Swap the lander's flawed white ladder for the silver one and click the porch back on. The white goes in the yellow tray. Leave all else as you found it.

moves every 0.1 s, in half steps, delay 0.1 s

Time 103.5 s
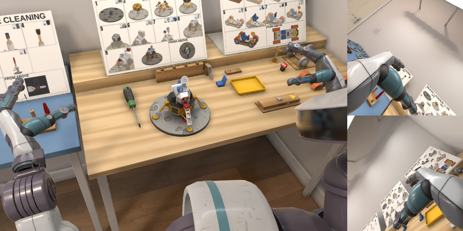C544 R599630440401496516516469594119t521487652i530630654m506630655e670714320 L422619382529498596592528472119t521513652i530370654m506370654e467717258

hold
Li499500500m500502500
Li497500500m500524498
Li494500500m500554482
Li493500499m502566454
Lm503548448
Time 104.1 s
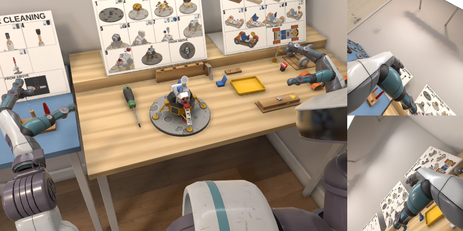C544 R599630440401496516516469594119t521487652i530630654m506630655e670714320 L421619382529498596592528472102t521514652i525371653m505411645e467717258

Lm502521463
hold
Lm500502492
Lm500500494
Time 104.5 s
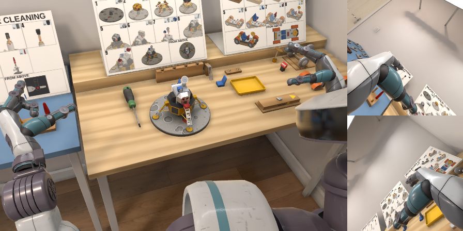C544 R599630440401496516516469594119t521487652i530630654m506630655e670714320 L421619382529498596592528472083t521514652i522375654m508445598e467717258

Ri499500500m500498500
Ri497500500m500476498
Ri494500500m501446482
Ri493500499m502433454
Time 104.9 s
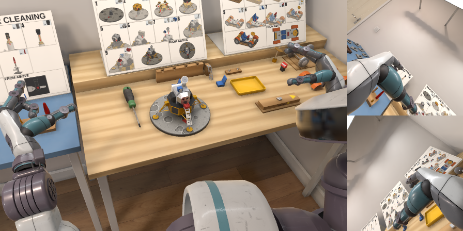C544 R599630440401496516516469594115t521486652i528629654m506615654e670714320 L421619382529498596592528472083t521514652i522375654m508445593e467717258

Rm502452448
Rm502479463
hold
Rm501498492
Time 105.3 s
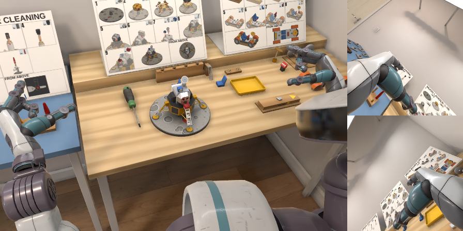C544 R599630440401496516516469594084t521486652i522626654m508555600e670714320 L421619382529498596592528472083t521514652i522375654m508445593e467717258

Ri499499500m500500494 Li499501500
R494500499506498495500t500503501i499496500 L511502504501504507500t500497501i499504500
R485498497514492486500t500507501i500493500 L527502509498510517500t500493501i500507500
R471496495524486476500t500510501i500493499 L546504517495516532500t500490501i500507499
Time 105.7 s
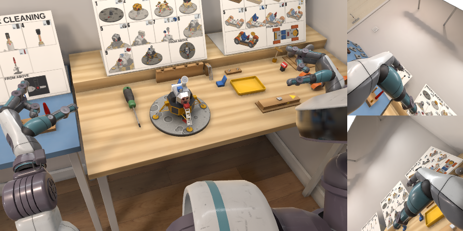C544 R598630440401497515515466593079t521488652i521619656m508555593e670714320 L423620382531499595590531471079t521512652i521381656m508445593e467717257

R461494493532482467500t500511501i500493499 L563506521494522543500t500489501i500507499
R454494493539480459500t500510500i500493499 L575508527495528552500t500490500i500507499
R450494491544478455500t500510500i500492500 L584508528495532555500t500490500i500508500
R448496490545476454500t500511500i500490500 L588512530495532558500t500489500i500510500
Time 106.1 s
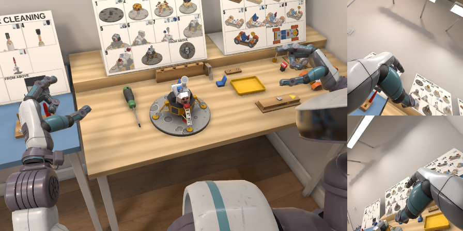C544 R590630438402519505493445583061t522501653i522610655m508555593e673709329 L436621387543515589572555457061t522499653i521390655m508445593e454706243

R447500488544476452500t500511500i500489500 L589514532495532558500t500489500i500511500
R447502488544476452500t500511500i500489500 L589516532493532559500t500489500i500511500
R447504488545476454500t500510500i500489500 L589516532492532557500t500490500i500511500
R447508488545476454500t500510500i501489500 L590518533492532557500t500490500i501511500
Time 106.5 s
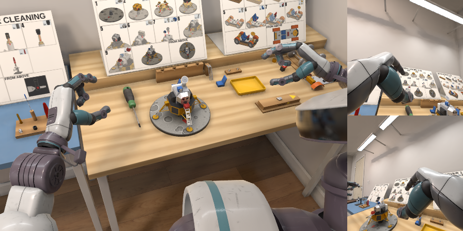C544 R580631435412548500461429559041t522515653i522597655m508555593e676700343 L454625392550538578534574442041t522485653i522403655m508445593e429679233

R449510487544478452500t500509500i501489500 L592518532492534557500t500491500i501511500
R446508487544478452500t500510500i501489500 L593520533493534559500t500490500i501511500
R445506485544476455500t500510500i501493500 L593518531493534559500t500490500i501507500
R444504484544476455500t500510500i501495500 L595518532493532559500t500490500i501505500
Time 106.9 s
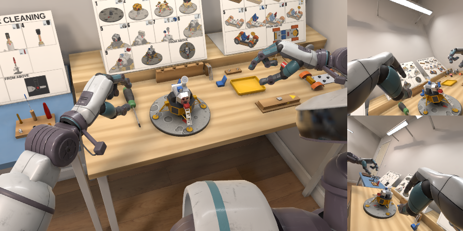C544 R570634433431572507432433528023t521526654i523584655m508555593e676690356 L472630399546561565490576436023t521474654i523416655m508445593e410654242

R445504482545476454500t500503500i500499500 L595514532493532559500t500497500i500501500
R448506483544478455500t500506498i501491498m500500499 L593512531494530556500t500494498i501509498m500500499
R454512483539480459500t500501500i500499500m500499500 L585510527493528552500t500499500i500501500m500500501
R458516485536482461500t500504500i500499500m500500501 L581510525496526549500t500496500i500501500m500500501
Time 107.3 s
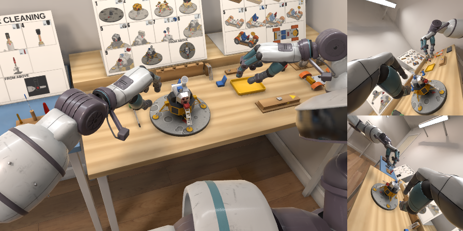C544 R562636430451585520413450501014t522533653i523580654m508555593e674678369 L488634404532577555454563438014t522467653i524420654m508445592e398630264

R463518486534482465500m500500501 L578510525495526548500m500500501
R467520488532482467500t501507498i501493498m500500499 L576512524495526548500t501493498i501507498m500500499
R474522490528484470500t499500500i500501500m500500499 L574518526495524548500t499500500i499499500e525362634
R480520491526486474500t500503500i500499500 L574526523495526548500t500497500i500502500e537374634
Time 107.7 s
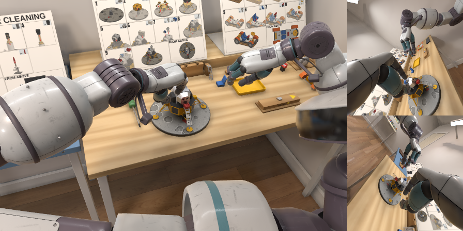C544 R554641428471588538405479478006t522539652i524575654m508554593e671670377 L505637409511588547423537448006t522461652i524425654m508445593e395601289

R487516493518492484500t500509498i501493498m500500497 L566532519495524542500t500490498i501507498m500500497
Rt501518495i502484495m500500496 L552530515496520537500t502481495i503517495m500500496
Rt499497501i499504501m500500501 L533522509499512524500t499504501i499496501m500500501
L515510503499506511500
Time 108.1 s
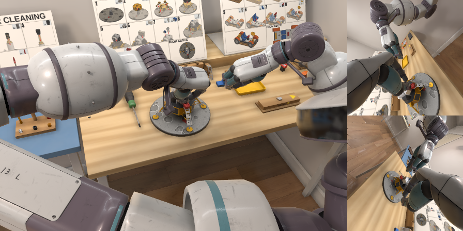C544 R552643428478586546404491472000t522549650i525566651m509554589e669666380 L516643413492590543409511460000t523450650i525434651m508445589e403579314

hold
Rt500495501
hold
L500504503
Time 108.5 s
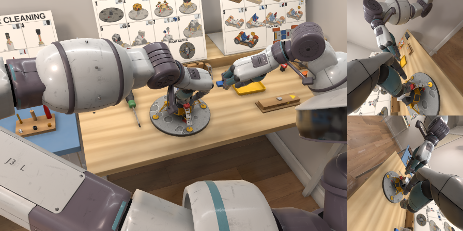C544 R552643427478586546404490472008t521538653i523578655m509554593e669666380 L517644413490590543408509461009t521463653i523422655m508445593e406575318

L499514508
L495526517
L495536522
L494542525
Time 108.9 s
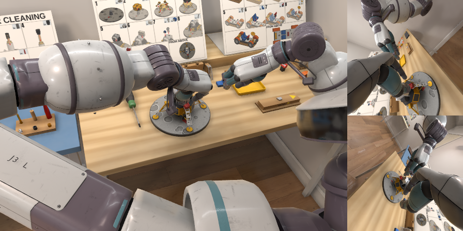C544 R552643427478586545404490472009t521537653i523578655m509554593e669666380 L517647415490590543408509461009t521463653i523422655m508445593e406576319

L496542521
L497536515
L496526508
L498518504
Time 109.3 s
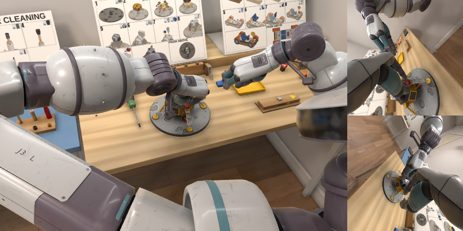C544 R552643428478586545404490472009t521537653i523578655m509554593e669666380 L516654419490590543408509461009t521463653i523422655m508445593e407577323

hold
hold
L500500500
Lt500496500i500501500
Lt501494500i501504500
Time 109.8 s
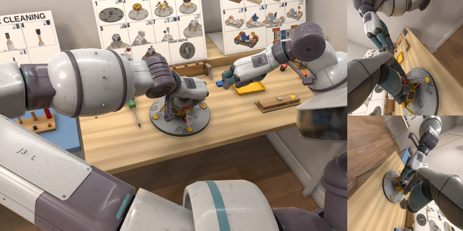C544 R552643427478586545404490472009t521537653i523578655m509554593e669666380 L516657419491590543408509462009t521463653i523422655m508445593e407578324

Lt500494500
Lt500494500i500504500
Lt500499500i500501500
Lt501491497i501508497m500500498
Lt502483494i503516494m500501496
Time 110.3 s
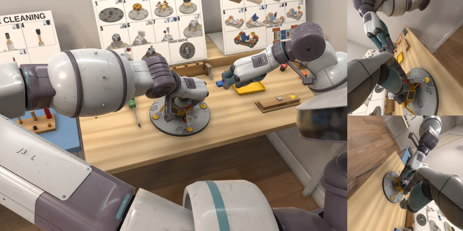C544 R552643427478586545404490472009t521537653i523578655m509554593e669667380 L516657419491590543408509461003t521458654i524424655m508445593e407578324

Lt502479492i503520492
Li503519493m500500496
Li503519493m500500496
Lm500500496
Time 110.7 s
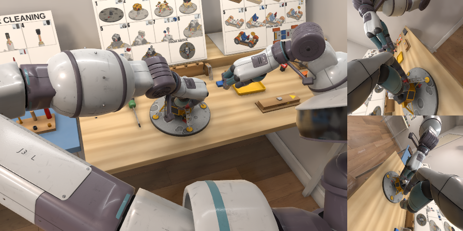C544 R552643428478586545404490472009t521537653i523578655m509554593e669667380 L516657419491590543408509461000t521456653i524426654m508446588e407578324

Lt503481493m500500496
hold
Lm500500496
L500496500
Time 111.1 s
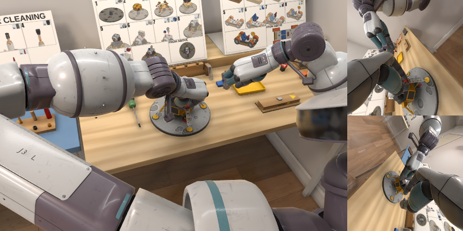C544 R552643428478586545404490472009t521537653i523578655m509554593e669666380 L516657419491590543408509461000t521456653i524426654m508446583e407578324

L500492500m500500497
L498484497m500499498
L495474494
L483470485
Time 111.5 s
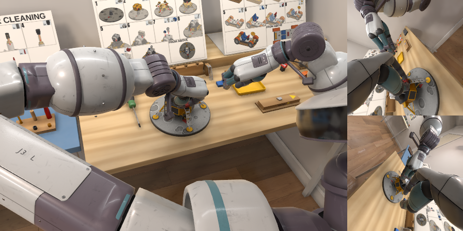C544 R552643428478586545404490472009t521537653i523578655m509554593e669666380 L515655419491590543408509461000t521456653i524426654m508445580e407578323

L468466479e479516451
R488502494 L446468477e467536429
R469504486 L424476479
R447506478 L409492488
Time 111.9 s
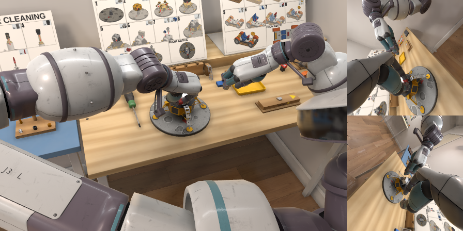C544 R552643427478586545404490472009t521537653i523578655m509554593e669667380 L510649416490589544408509462000t521456653i524426654m508445579e403581314

R429508472 L399506501
R418508468 L398518512
R411510466 L403522516
R413508464e425510521 L416520516
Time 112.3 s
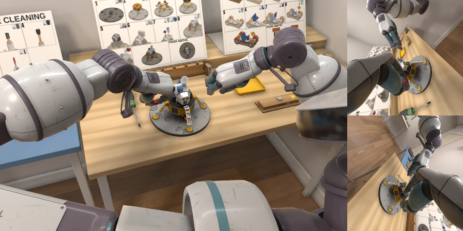C544 R537645421478586545404490472009t521537653i523578655m509554593e660668384 L488650415491590544408509462000t521456653i524426654m508445579e397593298

R416508465500498500500 L433516512
R427508469 L456510509
R442506475 L480504503500500500500
R464504483
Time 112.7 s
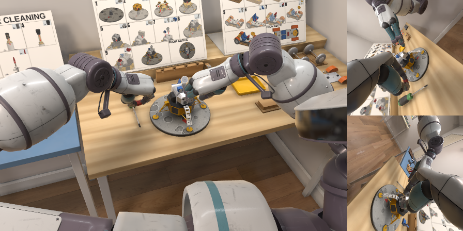C544 R521647414478587545405491472009t521537653i523578655m509554593e646669388 L476653418491590543408509461000t521456653i524426654m508445579e396600292

R484502492
hold
hold
hold
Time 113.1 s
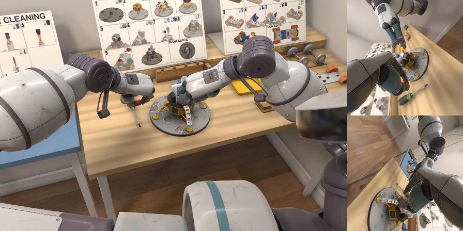C544 R517647413478586545405490472009t521537653i523578655m509554593e641669389 L476652418491590543408509462000t521456653i524426654m508445579e396600291

R497512505
R494526512
R492540516500502500500
R492544516
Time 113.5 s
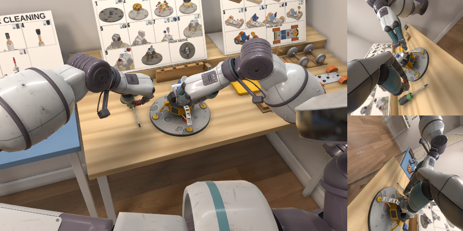C544 R517650414478586545405490472009t521537653i523578655m509554593e642671388 L476652418491590543408509461000t521456653i524426654m508445579e395600291

R493544513
R496538511
R496528508
R499520506
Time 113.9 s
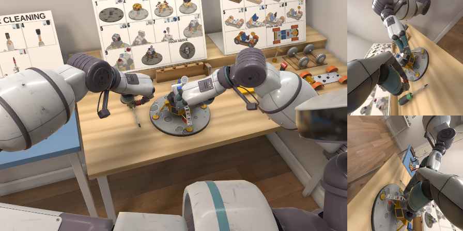C544 R515659417478586545404490472009t521537653i523578655m509554593e642675385 L476652418491590543408509461000t521456653i524426654m508445579e395600291

hold
hold
hold
Rt500504500i500498500
Rt500506500i500496500
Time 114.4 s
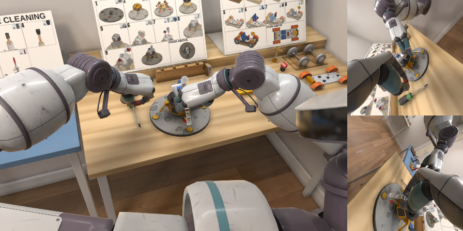C544 R515660418478586545404490472009t521537653i523578655m509554593e643676384 L476652418491590543408509461000t521456653i524426654m508445579e395600291

Rt500506500
Rt500500499i500496500
Rt500499499i500496500
Ri500496500
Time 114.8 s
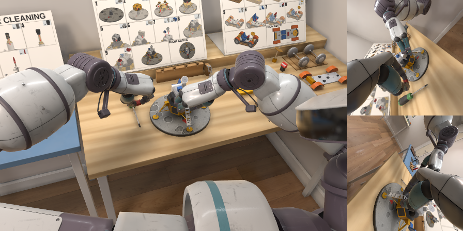C544 R516660418478586545404490472004t521540654i524575655m509554593e643676384 L476652418491590543408509461000t521456653i524426654m508445579e396600291

Ri500495500
Ri500499500
Rt501507498i501495498m500500499
Rt502513497i502489496m500499496
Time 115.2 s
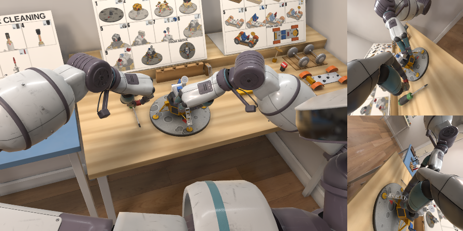C544 R515660418478586545404490472004t521538653i524571655m508554593e643676384 L476652418491590543408509461000t521456653i524426654m508445579e395600291

Rt502517495i503485494
Rm500500496
Rm500500496
Rm500500496
